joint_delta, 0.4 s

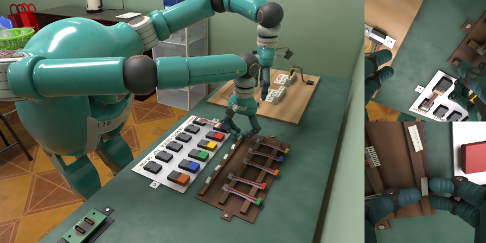R joints 125 -1 -88 38 103 -83 -114, 517 190 20, 0 -1 -100, -100 3 0, 9, tips 0 -14 130, 12 13 131, -12 13 131. L joints 124 86 -91 99 -74 86 -21, 519 328 128, 0 -1 -100, 53 -85 1, 79, tips 0 49 145, 12 -48 146, -12 -48 146. Torso joints 381. Base. Camera 804 -480 532, -52 67 -54, 81 59 -4

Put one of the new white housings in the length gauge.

R498501499503499502502499t500500500i500501500m500501500 L500500500500500500500501t500500500i500500500m500500500 B500500500
